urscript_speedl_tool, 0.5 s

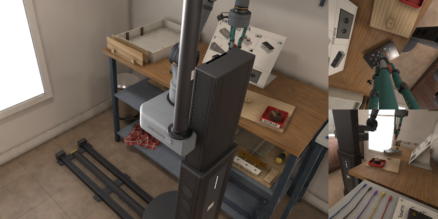R 372 638 1355, 1 100 0, 42 0 -91, 31. Base. Camera 1745, 3 60 80, 100 -5 0

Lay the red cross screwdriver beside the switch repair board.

speedl(in_tool([0.064, 0.158, 0.007, -0.05, 0.00, -1.60]), a=5)
rq_move(255)
set_base([0.000, 0.000, 0.000])
